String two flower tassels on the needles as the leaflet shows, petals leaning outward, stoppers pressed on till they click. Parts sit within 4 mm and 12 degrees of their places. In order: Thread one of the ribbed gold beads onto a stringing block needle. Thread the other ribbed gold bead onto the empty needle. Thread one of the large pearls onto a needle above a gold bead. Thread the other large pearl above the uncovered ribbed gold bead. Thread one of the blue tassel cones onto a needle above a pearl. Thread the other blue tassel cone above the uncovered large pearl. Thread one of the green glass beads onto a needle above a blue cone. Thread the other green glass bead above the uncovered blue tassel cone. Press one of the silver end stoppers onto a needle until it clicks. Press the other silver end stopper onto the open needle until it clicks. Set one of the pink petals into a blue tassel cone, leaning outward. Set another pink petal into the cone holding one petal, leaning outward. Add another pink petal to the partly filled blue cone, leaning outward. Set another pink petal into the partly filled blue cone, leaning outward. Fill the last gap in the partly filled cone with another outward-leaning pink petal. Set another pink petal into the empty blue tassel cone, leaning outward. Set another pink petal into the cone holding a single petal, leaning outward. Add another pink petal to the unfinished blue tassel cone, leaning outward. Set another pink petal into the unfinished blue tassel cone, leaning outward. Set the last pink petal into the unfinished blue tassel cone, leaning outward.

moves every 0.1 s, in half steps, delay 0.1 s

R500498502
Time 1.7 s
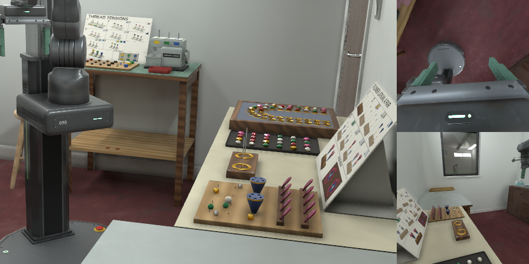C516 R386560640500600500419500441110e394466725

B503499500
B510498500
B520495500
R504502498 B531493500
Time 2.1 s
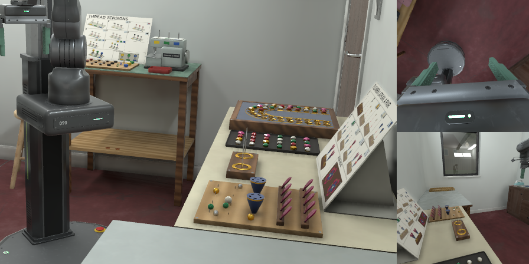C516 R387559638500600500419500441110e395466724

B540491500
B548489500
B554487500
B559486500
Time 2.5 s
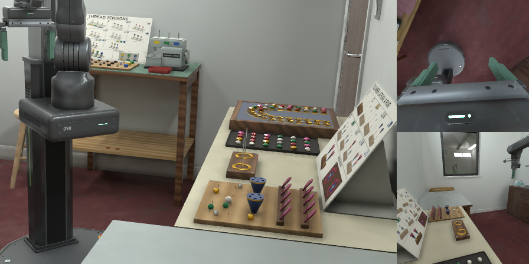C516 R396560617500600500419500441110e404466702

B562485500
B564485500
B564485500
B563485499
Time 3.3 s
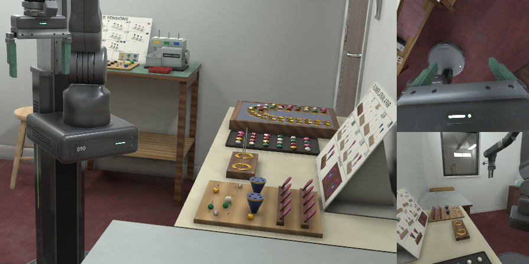C516 R416560568500600500419500441110e423466657

B533492500
B524495500
B513497500
hold
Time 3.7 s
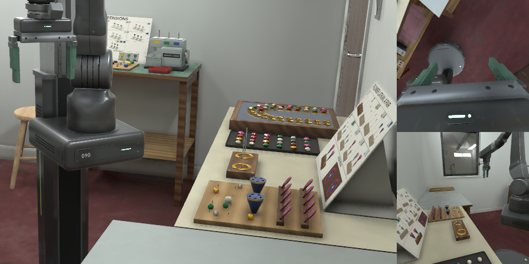C516 R421560556500600500419500441110e429466643

hold
hold
hold
hold
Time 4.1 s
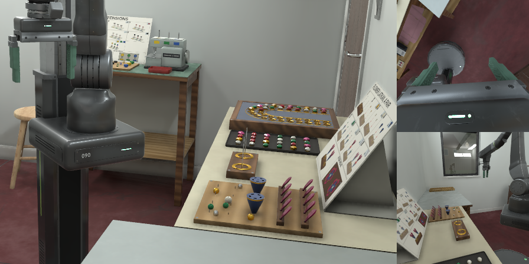C516 R421560556500600500419500441110e430466642

hold
R515508507500502500460
R533518513500504500460
R559532525500508500460
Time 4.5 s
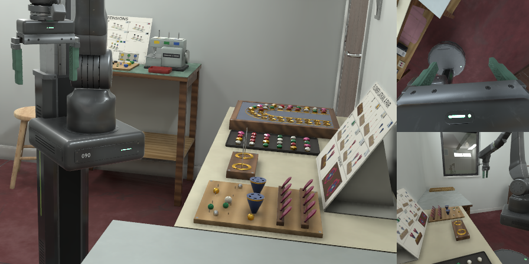C516 R424561557500600500419500442108e430466642

R581546533498510500460
R596554535498512500460
R600556537500512500468
R600556539500512498500
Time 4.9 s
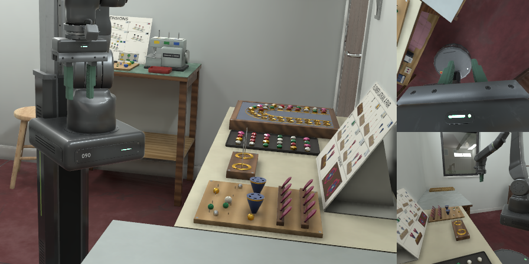C516 R444573564499600500414499450025e436466643

R600558539500514498500
R600558539500514498500
R600558537500512498500
R600556537500512500500
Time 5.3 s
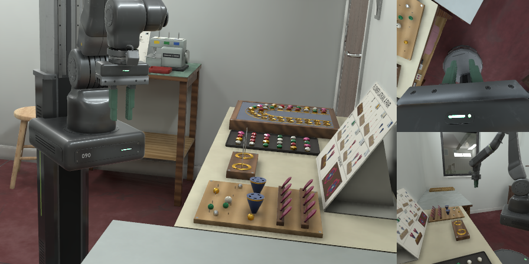C516 R467586573500600500409499458025e444468640

R600556537500514500500
R600558539500514498500
R600558539500512498500
R600558537500512498500
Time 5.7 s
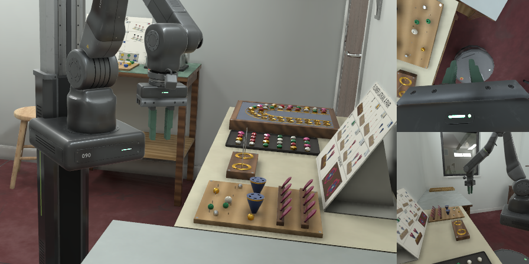C516 R486598580499600500406499467025e454471637

R600558537500514498500
R598558535500514498500
R593560534500512498500
R579560529502510498500
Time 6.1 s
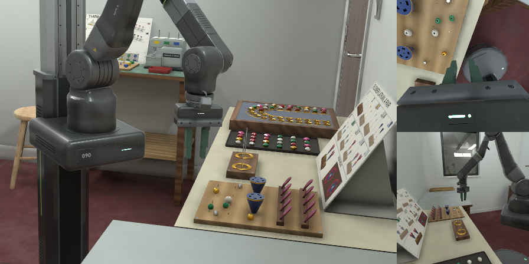C516 R510613589499600499403499477025e476481634

R558556523502508498500
R533544511
R511530505
R502514500
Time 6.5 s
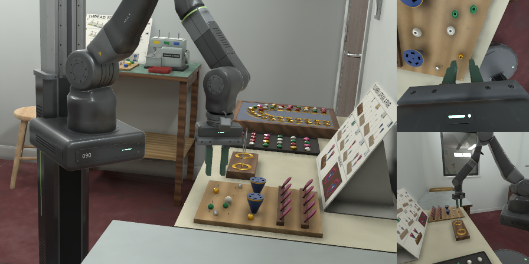C516 R519622592499600500402499481025e484487632

R498504500
hold
hold
hold
hold
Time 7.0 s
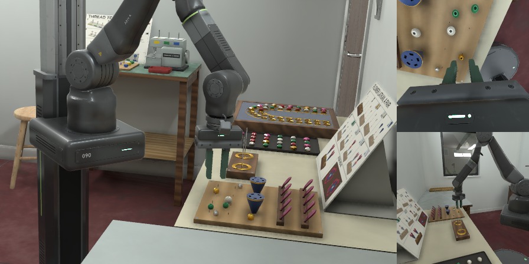C516 R519623592500600500402500481025e486488632

hold
R498496500
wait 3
R498500502498486500500
R498498502498466500500
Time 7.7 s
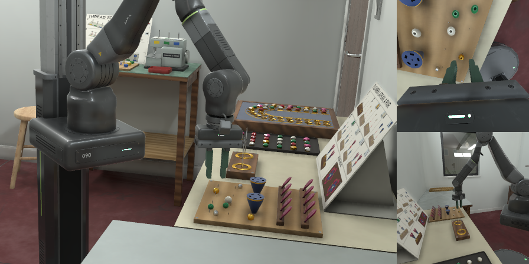C516 R519623592500600500402500481025e485488632

R498496502500442500500
R498496500500420500500
R498498500500408500500
R500498502500404500500
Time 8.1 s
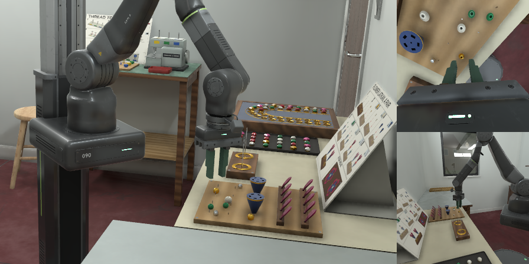C516 R519623592500600499424500435025e485487632

R500496502500402500500
R500496504500400500500
R500496504500400500500
R500498502500402500500
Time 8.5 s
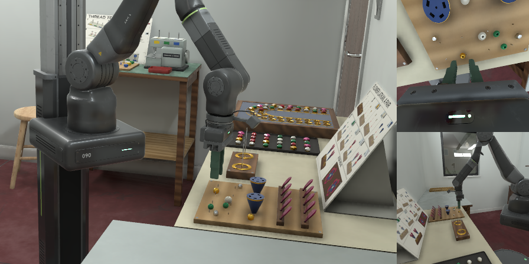C516 R519622593500600500489500401025e485487633

R500500500500402500500
R500500500500404500500
R498502502500416500500
R498502502500430500500
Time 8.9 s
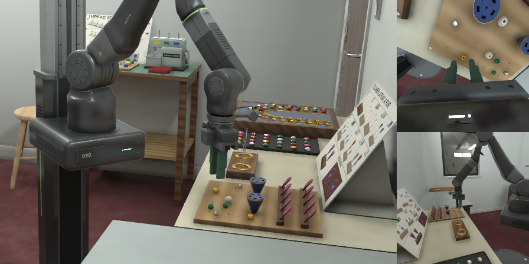C516 R520622592500600500558500419025e485488633

R498502500500448500500
R498502500500466500500
R498500500500484500500
hold
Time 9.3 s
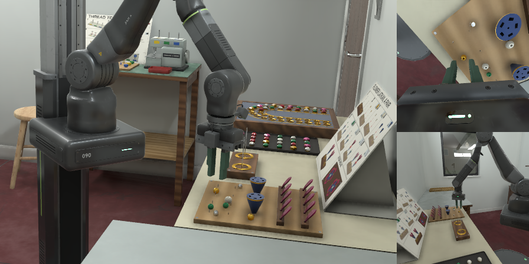C516 R519623593500600500582500442025e486488632

hold
hold
R498506498
R498512496
R498520496
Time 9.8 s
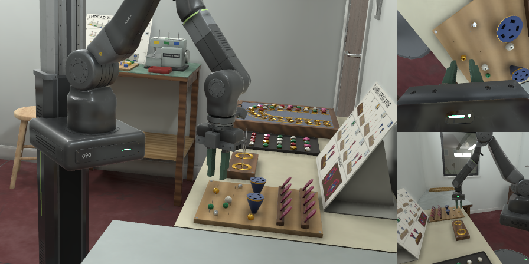C516 R519624592500600500583500444025e487489631

R498524498
R496526500
R498524500
R498516500
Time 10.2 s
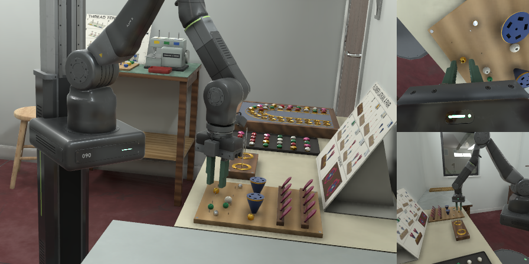C516 R519629592500600500583500444025e489492630

R498510502
hold
hold
R498498500500498500475
